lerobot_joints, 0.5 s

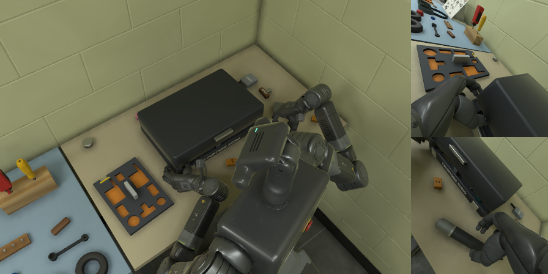R joints -32 27 68 133 70 -103 -17, 158 -463 69, -17 6 -98, 98 6 -17, 46, tips 15 16 124, 24 77 126, 6 77 125, -10 40 66, -21 39 60. L joints 27 5 -75 111 -34 -95 150, 404 -87 45, 67 -58 -46, -58 -80 16, 48, tips 15 -15 124, 24 -78 125, 6 -79 125, -10 -40 66, -21 -39 59. Torso joints 304. Base. Camera -101 427 1268, 33 -46 -82, -81 -59 0
{"right_j1.pos": -32.5, "right_j2.pos": 26.9, "right_j3.pos": 67.8, "right_j4.pos": 133.4, "right_j5.pos": 70.5, "right_j6.pos": -102.7, "right_j7.pos": -17.2, "right_grip.pos": 48, "right_thumb_x.pos": 15.1, "right_thumb_y.pos": 16.3, "right_thumb_z.pos": 124.3, "right_index_x.pos": 24.0, "right_index_y.pos": 77.3, "right_index_z.pos": 125.6, "right_middle_x.pos": 6.4, "right_middle_y.pos": 76.9, "right_middle_z.pos": 125.3, "right_ring_x.pos": -9.7, "right_ring_y.pos": 40.2, "right_ring_z.pos": 65.7, "right_little_x.pos": -21.3, "right_little_y.pos": 39.2, "right_little_z.pos": 59.6, "left_j1.pos": 27.3, "left_j2.pos": 5.1, "left_j3.pos": -74.7, "left_j4.pos": 110.8, "left_j5.pos": -34.2, "left_j6.pos": -95.0, "left_j7.pos": 149.6, "left_grip.pos": 51, "left_thumb_x.pos": 14.6, "left_thumb_y.pos": -15.0, "left_thumb_z.pos": 124.4, "left_index_x.pos": 23.5, "left_index_y.pos": -78.3, "left_index_z.pos": 125.0, "left_middle_x.pos": 6.5, "left_middle_y.pos": -78.6, "left_middle_z.pos": 124.9, "left_ring_x.pos": -10.0, "left_ring_y.pos": -40.1, "left_ring_z.pos": 66.0, "left_little_x.pos": -21.0, "left_little_y.pos": -39.3, "left_little_z.pos": 59.3, "t1.pos": 303.8, "forward.pos": 0.0, "left.pos": 0.0, "turn_left.pos": 0.0}

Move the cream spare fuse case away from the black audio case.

{"right_j1.pos": -30.0, "right_j2.pos": 37.9, "right_j3.pos": 69.0, "right_j4.pos": 126.7, "right_j5.pos": 73.9, "right_j6.pos": -103.4, "right_j7.pos": -12.8, "right_grip.pos": 36, "right_thumb_x.pos": 15.2, "right_thumb_y.pos": 22.2, "right_thumb_z.pos": 124.3, "right_index_x.pos": 24.0, "right_index_y.pos": 71.3, "right_index_z.pos": 125.6, "right_middle_x.pos": 6.4, "right_middle_y.pos": 72.2, "right_middle_z.pos": 125.3, "right_ring_x.pos": -9.7, "right_ring_y.pos": 40.1, "right_ring_z.pos": 65.4, "right_little_x.pos": -20.6, "right_little_y.pos": 38.9, "right_little_z.pos": 59.6, "left_j1.pos": 27.2, "left_j2.pos": 5.0, "left_j3.pos": -74.5, "left_j4.pos": 110.5, "left_j5.pos": -34.0, "left_j6.pos": -94.9, "left_j7.pos": 149.7, "left_grip.pos": 50, "left_thumb_x.pos": 17.6, "left_thumb_y.pos": -15.4, "left_thumb_z.pos": 124.3, "left_index_x.pos": 23.6, "left_index_y.pos": -78.4, "left_index_z.pos": 125.0, "left_middle_x.pos": 6.6, "left_middle_y.pos": -79.1, "left_middle_z.pos": 124.9, "left_ring_x.pos": -10.1, "left_ring_y.pos": -40.1, "left_ring_z.pos": 65.8, "left_little_x.pos": -21.4, "left_little_y.pos": -39.3, "left_little_z.pos": 58.6, "t1.pos": 304.9, "forward.pos": 0.1, "left.pos": 0.1, "turn_left.pos": 0.0}
